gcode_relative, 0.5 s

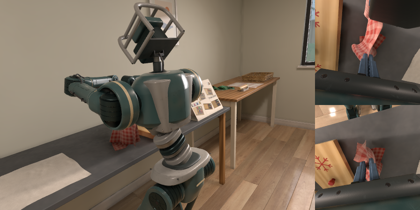R 338 -62 989, 8 0 -100, -1 100 0, 10. L 446 -60 989, -9 0 -100, 0 100 0, 2. Base. Camera -569 630 1336, 68 -69 -25, -73 -68 -8

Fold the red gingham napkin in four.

T1 G91 G1 X-0.4 Y0.2 Z0.5 A0.0 B0.0 C0.0 S5.6
T2 G91 G1 X0.0 Y0.0 Z0.0 A0.0 B0.0 C0.0 S1.8
